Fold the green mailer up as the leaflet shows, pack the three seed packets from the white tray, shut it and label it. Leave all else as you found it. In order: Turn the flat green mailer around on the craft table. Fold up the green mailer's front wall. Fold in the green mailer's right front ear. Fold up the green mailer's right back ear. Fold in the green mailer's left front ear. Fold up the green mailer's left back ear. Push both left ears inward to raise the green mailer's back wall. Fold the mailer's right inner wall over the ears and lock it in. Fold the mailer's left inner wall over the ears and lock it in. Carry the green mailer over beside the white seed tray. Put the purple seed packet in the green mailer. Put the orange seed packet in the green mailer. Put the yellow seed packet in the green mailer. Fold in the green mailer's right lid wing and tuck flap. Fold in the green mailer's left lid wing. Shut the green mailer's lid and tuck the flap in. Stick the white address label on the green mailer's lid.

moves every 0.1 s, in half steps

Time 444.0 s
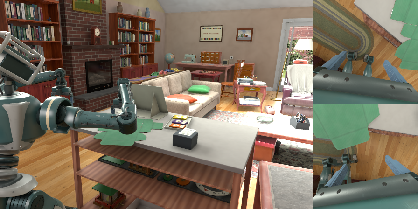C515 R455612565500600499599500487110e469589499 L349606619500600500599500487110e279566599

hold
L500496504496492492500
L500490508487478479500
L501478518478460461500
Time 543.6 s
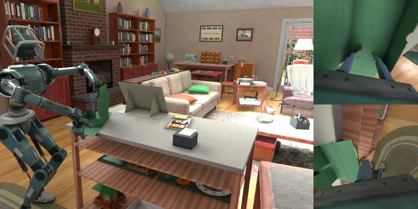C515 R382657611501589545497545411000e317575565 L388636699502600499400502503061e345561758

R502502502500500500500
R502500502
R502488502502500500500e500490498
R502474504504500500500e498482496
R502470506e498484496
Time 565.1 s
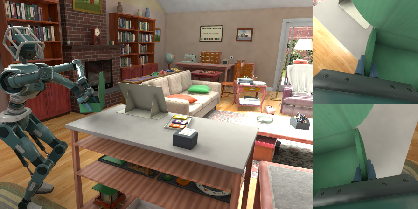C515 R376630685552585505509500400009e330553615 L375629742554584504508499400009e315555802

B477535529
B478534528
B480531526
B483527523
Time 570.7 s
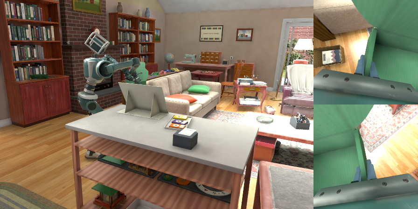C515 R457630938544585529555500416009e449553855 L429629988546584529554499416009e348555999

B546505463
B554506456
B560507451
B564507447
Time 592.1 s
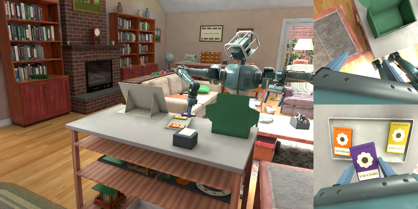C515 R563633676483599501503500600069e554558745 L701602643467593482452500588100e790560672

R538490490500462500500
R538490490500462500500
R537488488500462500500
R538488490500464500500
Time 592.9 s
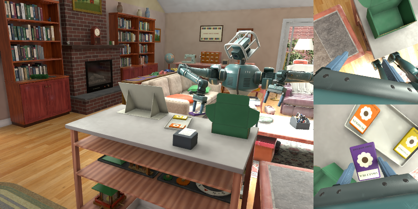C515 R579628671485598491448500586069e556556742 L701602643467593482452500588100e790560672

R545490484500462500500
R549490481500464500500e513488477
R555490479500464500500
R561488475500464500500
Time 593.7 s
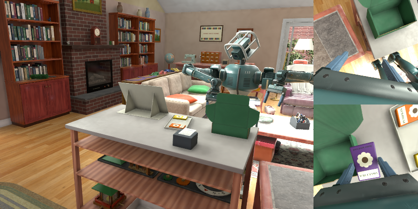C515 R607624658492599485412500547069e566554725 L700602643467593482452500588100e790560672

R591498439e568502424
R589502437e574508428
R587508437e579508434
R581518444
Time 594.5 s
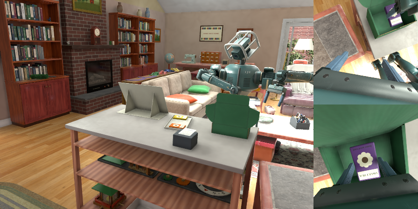C515 R635636639492599485411500545069e591563702 L701602643467593482452500588100e790560672

R498570500
R498558500e506528496
R498544500e510518493
R500532500500498500513
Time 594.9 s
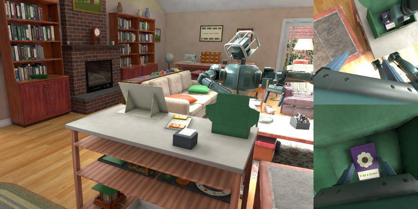C515 R634648639492599485411500545069e592569701 L701602643467593482452500588100e790560672

R500516500
R500508500
hold
R500500500
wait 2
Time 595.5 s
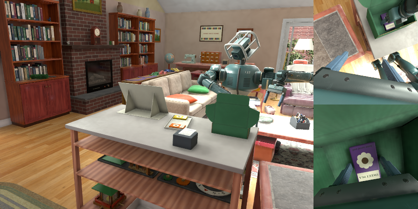C515 R635652639493599485410500544082e592571701 L701602643467593482452500588100e790560672

R500480500
R500458500
R500432500
R500414502
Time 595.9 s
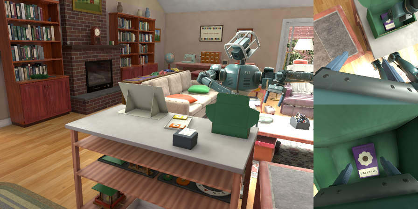C515 R634646639492599485410500545082e591566702 L701602643467593482452500588100e790560672

R488408509e479444517
R475416517e471444524
R450442535
R427470552
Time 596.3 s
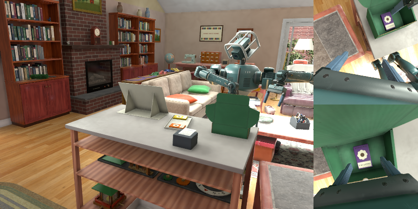C515 R629627643492598484410500544082e584556707 L701602643467593482452500588100e790560672

R413488561
R411494561500502500500
R409496559500504500500e434488574
R407498555500508500497
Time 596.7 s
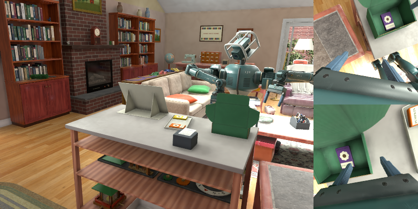C515 R610625656492598484411500546082e568554722 L701602643467593482452500588100e791560672

R408500545502518500500
R412504533502528500500
R421506520500532500500
R429508512500534500500
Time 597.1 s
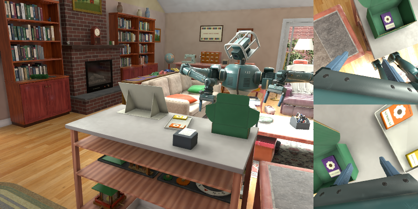C515 R593625663491598486419501558079e559555735 L701602643467593482452500588100e791560672

R436508505502536500500e491502517
R442508501502538502500e496498508
R446508497500538502500e498500504
R450510495500536500500
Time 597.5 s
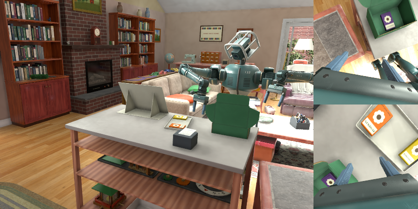C515 R580626664487599489437500578079e558555737 L701602643467593482452500588100e790560672

R452510493500536500500
R454508493500536500500
R454508493500536500500
R454508493498536500500
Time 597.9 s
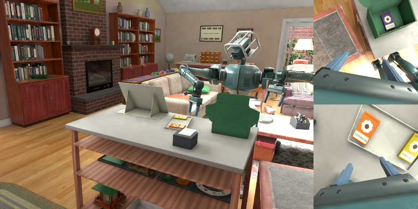C515 R568629662484599494463500593079e558557737 L701602643467593482452500588100e790560672

R456508492498536500500
R455508490500536500500
R453508491500536500500
R454510493500536502500e507506486
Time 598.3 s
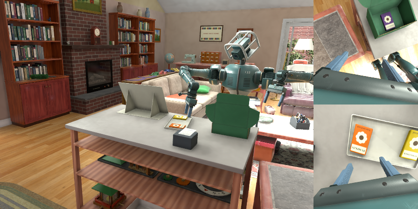C515 R559631660483599498489500599079e559560734 L701602643467593482452500588100e790560672

R454510495500536502500e509502483
R454508493500536500500
R454508493500536500500
R456508492500536500500
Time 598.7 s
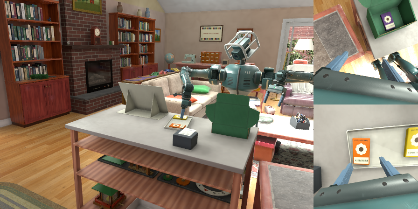C515 R549633659483599503517500599079e561561731 L701602643467593482452500588100e790560672

R460508492498532500500
R466506494498526500500
R480504497500516500500
hold
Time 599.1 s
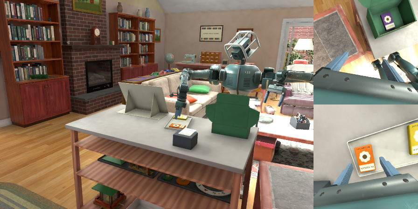C515 R542634658484599506535500594079e563564727 L701602643467593482452500588100e790560672

hold
hold
R490516503
R480536505
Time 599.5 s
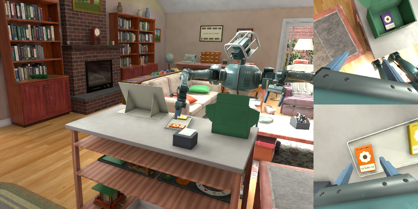C515 R541635658484599506536500593079e563565727 L701602643467593482452500588100e790560672

R474552509
R472554508500502502500
R478548505
R490538503
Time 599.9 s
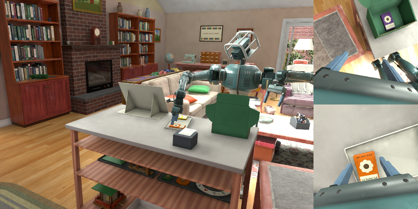C515 R536646659484598506537500593079e564571726 L701602643467593482452500588100e790560672

R496532502
R498526500e506508496
R500518500
hold
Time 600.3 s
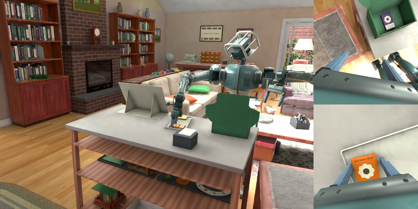C515 R535651659484598506536500593079e565574725 L701602643467593482452500588100e790560672

hold
R500498500500500500497
hold
R500500500500500500497
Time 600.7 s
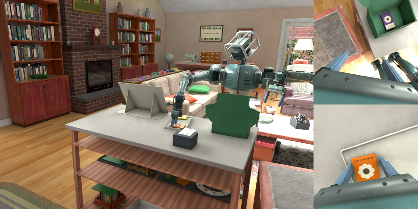C515 R535651659484598506536500593076e565574725 L701602643467593482452500588100e790560672

hold
R500500500500500500497
hold
R500500500500500500497
hold
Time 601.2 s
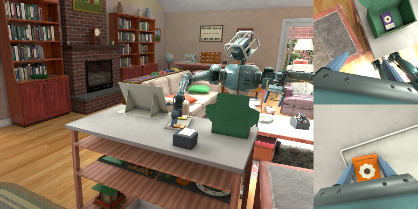C515 R535652659484598506536500593069e565574725 L701602643467593482452500588100e790560672

hold
hold
R500480500
R502458500
R508436502500494500500
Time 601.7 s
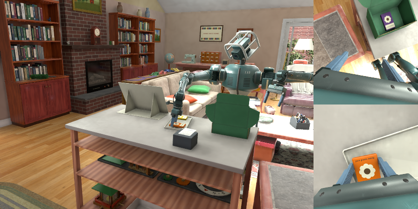C515 R536647659484598506536500593069e564571726 L701602643467593482452500588100e790560672

R520432503500486500500
R534444504500476500500
R546462505500468498500e485464525
R552476505502464498500
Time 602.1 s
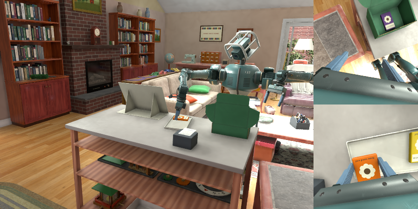C515 R542636660483598503521500598069e560563731 L701602643467593482452500588100e790560672

R552484505502462500500
R552490507500462500500
R552488507500462500500
R552490507500462500500
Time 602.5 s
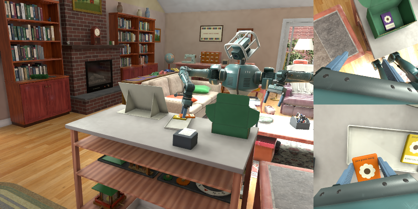C515 R553633662482598499492500600069e558560736 L701602643467593482452500588100e790560672

R552488505500462500500
R552488505500464498500
R552488507502464498500
R552490507502462500500e500484506
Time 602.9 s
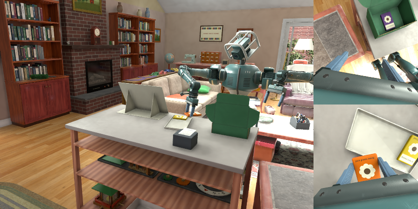C515 R565630663484599494465500594069e557558738 L701602643467593482452500588100e790560672

R554490505500462500500
R554488505500462500500
R554488505500462500500
R556488503500462500500
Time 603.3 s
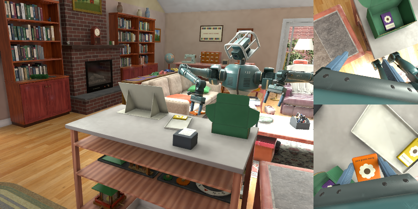C515 R576628665486598490440500580069e557556739 L701602643467593482452500588100e790560672

R560488501500464500500
R564490499500464500500
R570490494502464500500
R579490484502466500500e522488463
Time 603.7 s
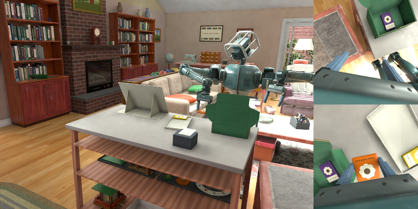C515 R590625664489598486421500561069e559555736 L701602643467593482452500588100e790560672

R589492473500468498500e531488450
R594494461500476498500e543492438
R595496451500486500500
R595498443500494500500
